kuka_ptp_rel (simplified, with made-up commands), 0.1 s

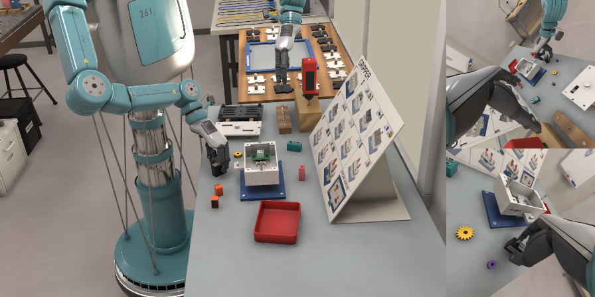R joints 39 30 -85 99 3 -79 99, 400 -135 831, 0 0 -100, 95 -30 -1, 21, tips 15 22 125, 15 71 125, 7 43 74. L joints 73 48 -86 99 91 -47 -26, 462 147 1018, 0 0 -100, -34 94 0, 96, tips 15 12 123, 21 -106 124, 4 -106 125. Torso joints 435. Base. Camera 1156 -1082 1599, -53 68 -51, 82 57 -9

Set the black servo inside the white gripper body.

R: GRIP(14.4)
R: SET_thumb({thumb_x -0.1, thumb_y 3.5, thumb_z 0.0})
R: SET_index({index_x 0.1, index_y -2.1, index_z 0.5})
